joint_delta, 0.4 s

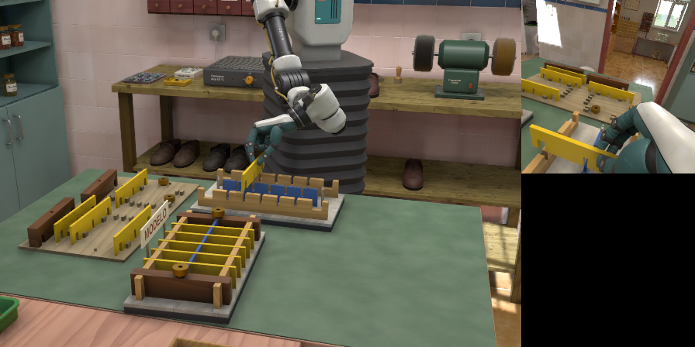R joints 32 -4 60 -60 -96 126, 533 -353 119, 31 -41 -86, -51 -83 22, 0, tips 15 40 124, 23 56 125, 6 55 125, -9 37 59, -21 40 53. Torso joints 441. Base. Camera 2040 -749 640, -91 24 -34, 26 97 0

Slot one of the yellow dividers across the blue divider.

R499500482498507517499t503523490i498489496m499489494r500500500l500500500 B500500500
